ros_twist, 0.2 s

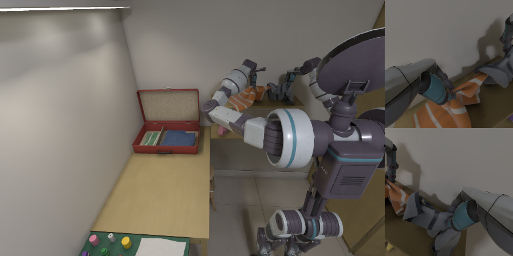R 839 -132 498, 16 16 -97, 98 12 18, 0, tips 21 49 153, 28 69 156, 6 69 152. L 850 126 497, 14 -20 -97, -97 15 -17, 1, tips 28 -42 155, 32 -66 156, 6 -61 154. Base. Camera -593 490 1056, 82 9 -56, 7 -100 -6

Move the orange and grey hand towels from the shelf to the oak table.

right_twist: {linear: {x: 0.000, y: 0.000, z: 0.000}, angular: {x: 0.00, y: 0.00, z: 0.00}}
right_gripper: {position: 0.000}
right_thumb: {thumb_x: 0.000, thumb_y: 0.000, thumb_z: 0.000}
right_index: {index_x: 0.000, index_y: 0.000, index_z: 0.000}
right_middle: {middle_x: 0.000, middle_y: 0.000, middle_z: 0.000}
left_twist: {linear: {x: 0.000, y: 0.025, z: 0.000}, angular: {x: 0.00, y: 0.00, z: 0.00}}
left_gripper: {position: 0.000}
left_thumb: {thumb_x: 0.000, thumb_y: 0.000, thumb_z: 0.000}
left_index: {index_x: 0.000, index_y: 0.000, index_z: 0.000}
left_middle: {middle_x: 0.000, middle_y: 0.000, middle_z: 0.000}
cmd_vel: {linear: {x: 0.000, y: 0.000}, angular: {z: 0.00}}
